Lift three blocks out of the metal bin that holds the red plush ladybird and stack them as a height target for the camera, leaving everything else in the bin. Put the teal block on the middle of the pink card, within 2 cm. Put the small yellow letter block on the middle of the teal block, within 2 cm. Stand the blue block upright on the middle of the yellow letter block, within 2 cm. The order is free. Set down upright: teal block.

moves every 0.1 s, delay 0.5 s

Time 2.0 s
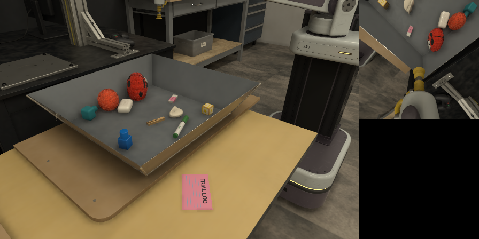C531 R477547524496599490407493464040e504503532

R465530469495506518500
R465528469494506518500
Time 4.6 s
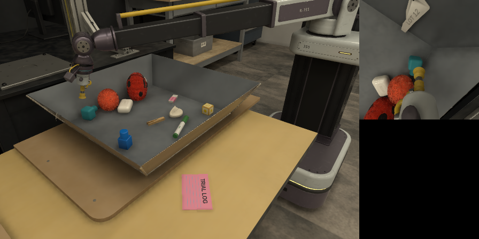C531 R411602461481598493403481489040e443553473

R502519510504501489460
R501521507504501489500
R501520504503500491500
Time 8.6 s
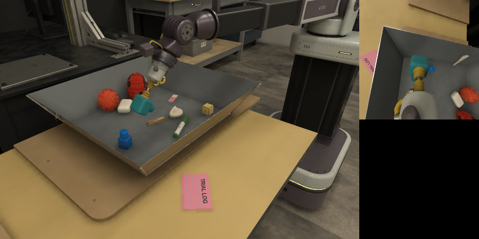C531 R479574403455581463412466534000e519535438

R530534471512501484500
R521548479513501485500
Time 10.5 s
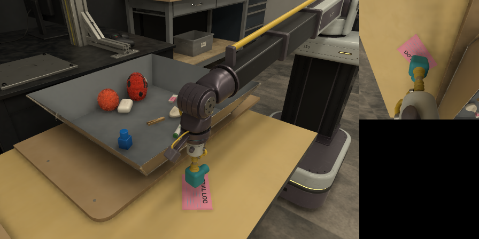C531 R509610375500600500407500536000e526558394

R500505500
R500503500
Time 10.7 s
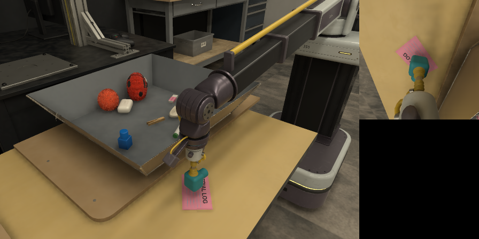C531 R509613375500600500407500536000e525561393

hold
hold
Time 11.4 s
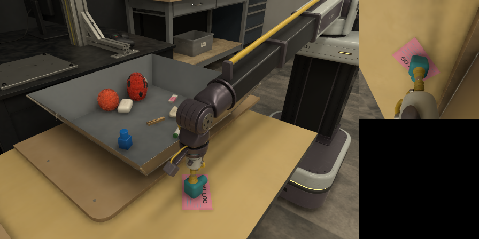C531 R509619375500600500407500536000e525567393

hold
R500497500
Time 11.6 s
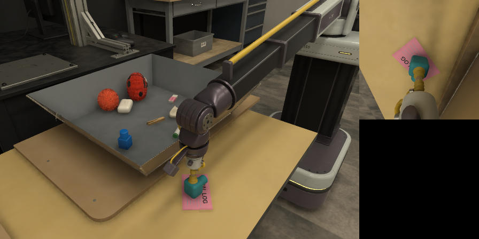C531 R509619375500600500407500536000e525567393

R500491500
R500479502
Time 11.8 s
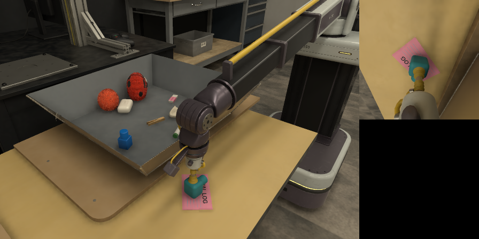C531 R509619375500600500406500535040e525567393

R501465503
R502454507498500502500
R503449512495500505500
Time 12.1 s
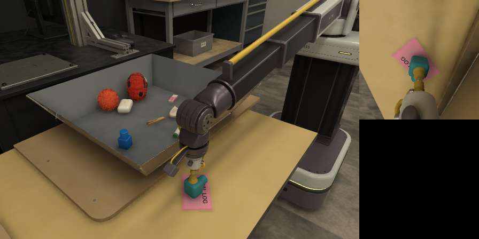C531 R509619374500600500407500536040e525567393

R504450521492499508500
R507454530489499510500
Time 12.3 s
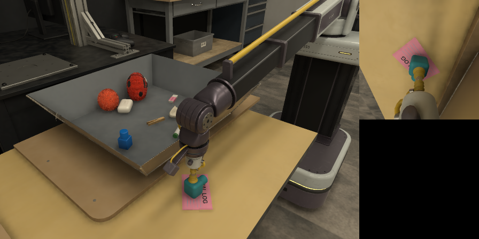C531 R509618374500600500407500536040e525566393

R509466539488498512500
R511478547488498514500
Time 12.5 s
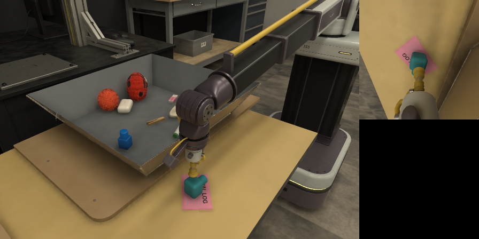C531 R509611375500600500407500536040e525560394

R511490553489498514500
R512497555489498515500
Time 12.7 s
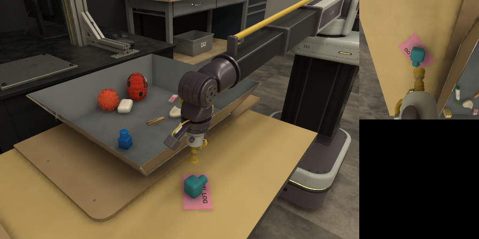C531 R509601377497600497407498536040e527551398

R512500555490499514500
R513501556491499514500
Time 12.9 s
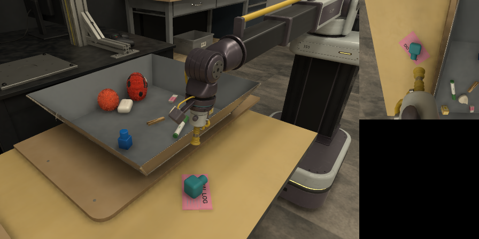C531 R510591383491599489407495535040e531543407

R512500556494499512500
R512500556497500509500
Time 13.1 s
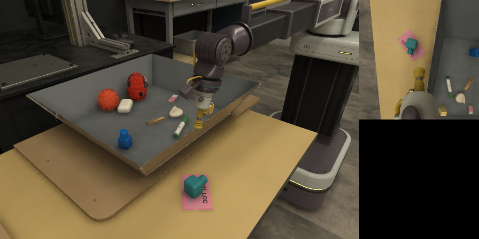C531 R512586392482596480407489534040e538539420

R512500555500500505500
R512500555502500503500
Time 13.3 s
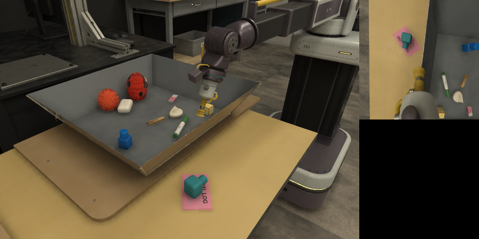C531 R513585401475593474407485534040e545540434

R512500555505501500500
R512501555508501496500
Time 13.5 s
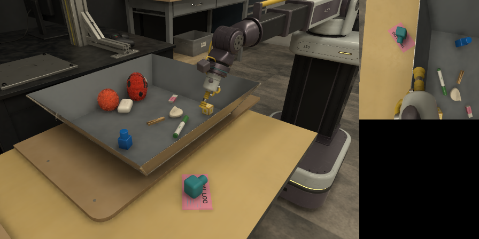C531 R516585415464587466409477535040e551542448

R512503555510502491500
R512507556511503488500
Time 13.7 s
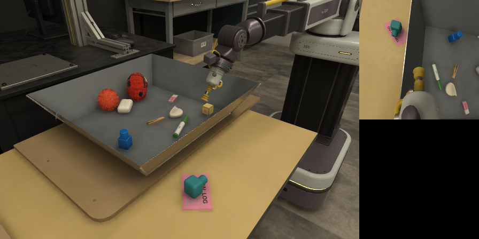C531 R518585427459583463411472536040e557544461

R512516552510504486500
R511525547510504486500
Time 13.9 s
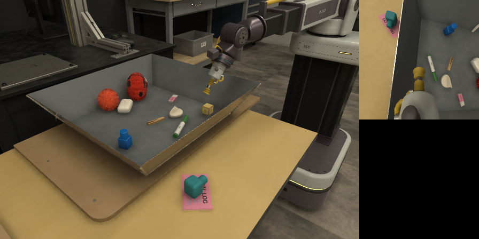C531 R520585438457583464412469535040e560544471

R508533539508504487500
R506536528507503490500
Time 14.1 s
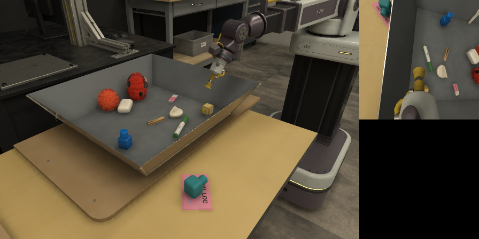C531 R522585446457584467412469535040e563543479

R504532517504502493500
R502523509
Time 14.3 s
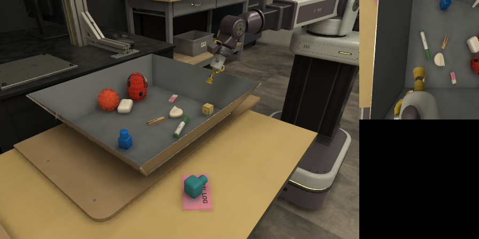C531 R524587461464590476410474534040e562542486

R501514504501501499500
R500507501
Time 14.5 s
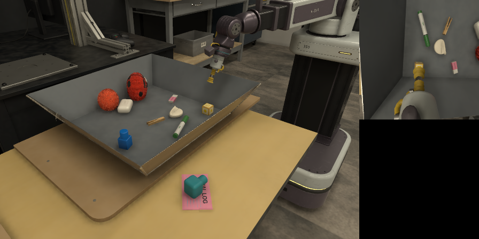C531 R526591470473595483408480535040e561544491

R500503500
hold
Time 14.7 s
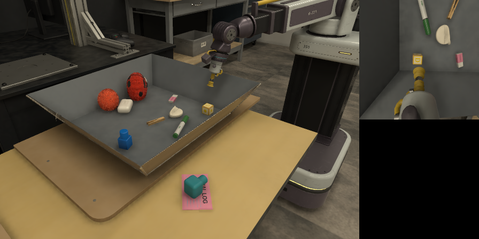C531 R527599477479597488408485536040e559549495

hold
hold
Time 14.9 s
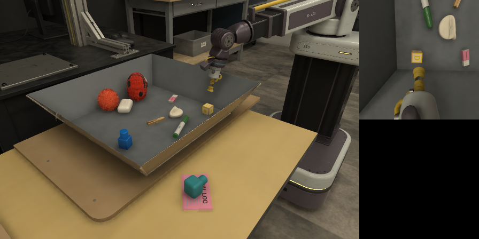C531 R528604479482598490408487536040e558553496

R499502498500500498500
R497506496502500496500
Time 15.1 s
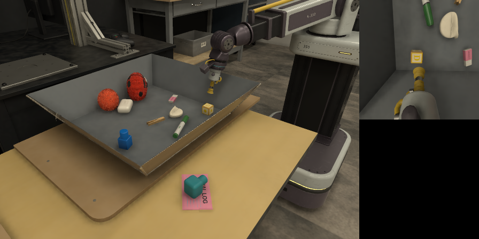C531 R528606479482598490408487537040e558555496

R495512493504499493500
R495516491505499490460
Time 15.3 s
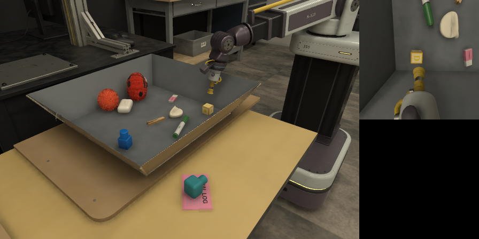C531 R528606479482598491408487537040e558555496

R496518493505499489500
R498518497504500491500
R500515500503500494500
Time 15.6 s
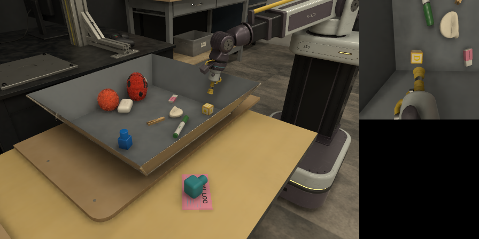C531 R528606479483598491408488537040e558555495

R500512501
R500508500
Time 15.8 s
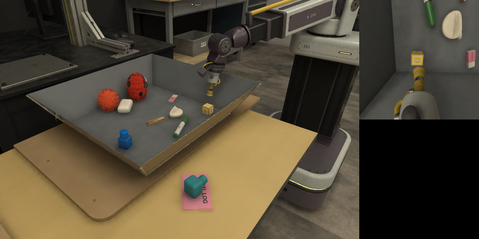C531 R527608478487599493407491536040e555556493

R500506500
hold
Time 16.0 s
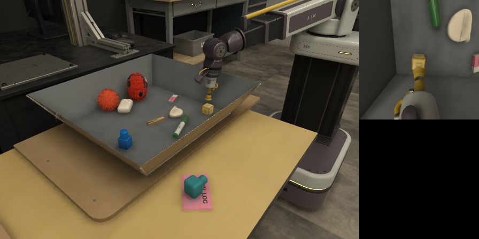C531 R526612476495600497407496535040e550559489

hold
hold
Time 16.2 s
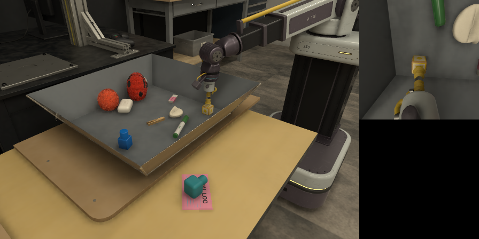C531 R526615476499600499406499535000e548562488

R500493500
R500484500
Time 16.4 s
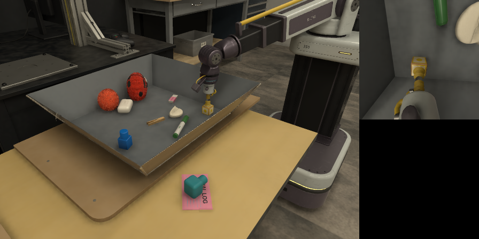C531 R526617476500600500406500535000e547564488

R500468500
R500455500499500501500
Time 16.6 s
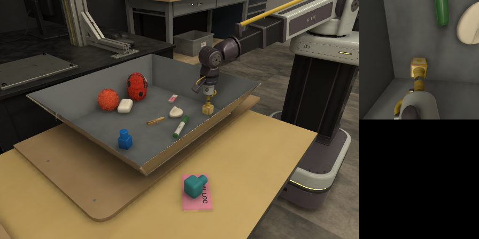C531 R526618476500600500406500535000e547564488

R500445500497501505500
R500443498495501509500
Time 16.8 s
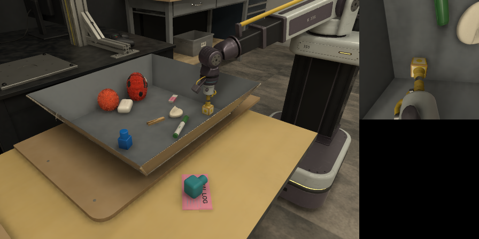C531 R526618476500600500406500535000e547564488

R498443488493501513500
R495448476492501515500
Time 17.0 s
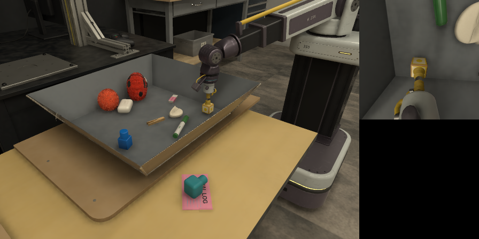C531 R526615476500600500406500535000e547562488

R492462462490500516500
R490475451488499516500
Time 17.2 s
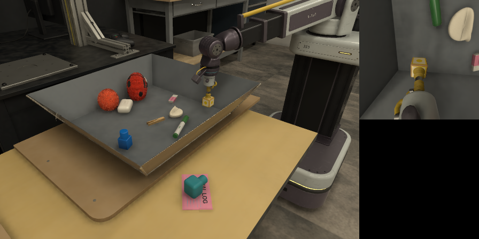C531 R526606476500600499406500535000e548554488

R488488444487498515500
R488495441487498515500
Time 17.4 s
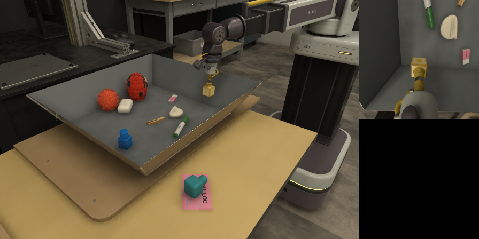C531 R526595476494600496407496536000e551545490

R488499440488499513500
R489500440489499509500
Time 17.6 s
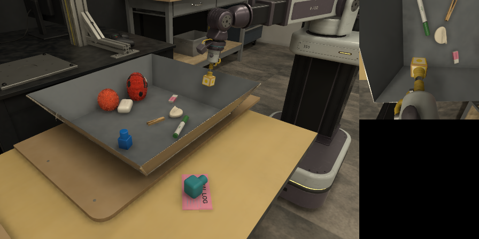C531 R525584471484598490408489537000e555536489

R488500441493499504500
R488500440496499499500
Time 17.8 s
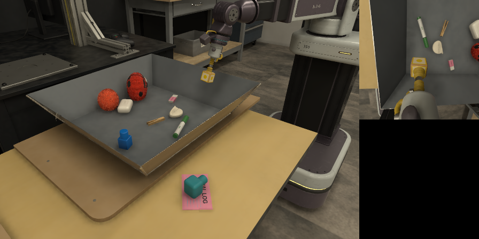C531 R524578462473595482409482538000e557533484

R488500440501499494500
R488500441505500489500
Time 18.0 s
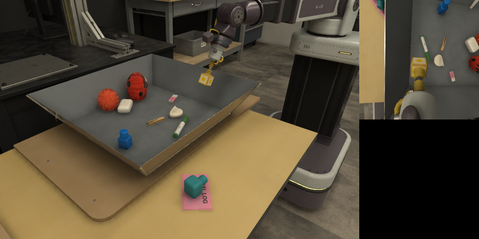C531 R521577450464590473411476539000e559534477

R488500441509500486500
R488501441510500485500
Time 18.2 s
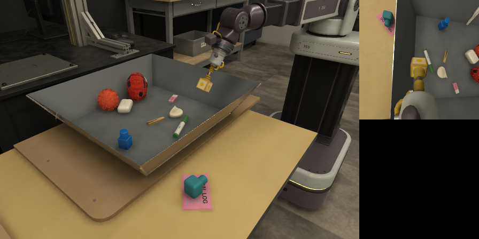C531 R520577438459585466412473540000e559536470

R488506441512500485500
R489513444513500485500
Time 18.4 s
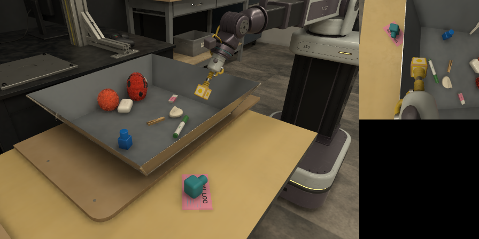C531 R518577428458583464412474541000e556536459

R490525450514500485500
R491536458513500486500
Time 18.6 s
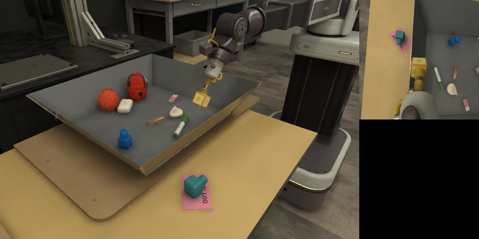C531 R516577413465587466411479540000e551535447

R494544471511499489500
R497544482508499492500
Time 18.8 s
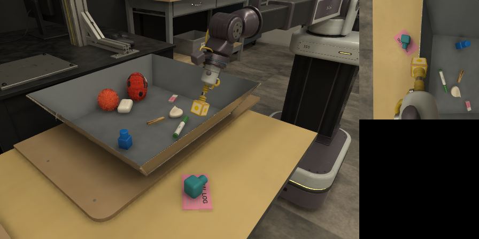C531 R514577401474593473409485538000e544533432

R499535492
R499524497501500498500
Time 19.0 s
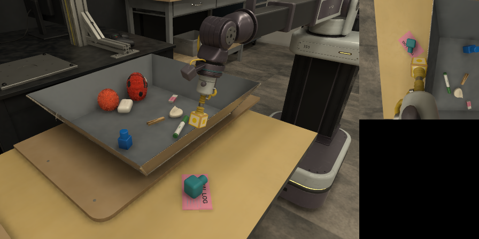C531 R512579389483597482408491537000e537533416

R500512500
R500505500500500500500
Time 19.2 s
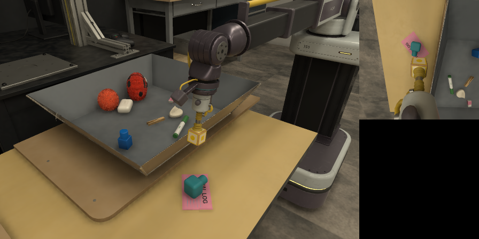C531 R510586380493599492407496537000e530538403

R500501500
hold
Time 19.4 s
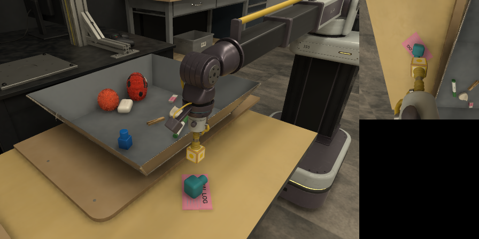C531 R510596376499600498407499536000e527546396

hold
R499504500
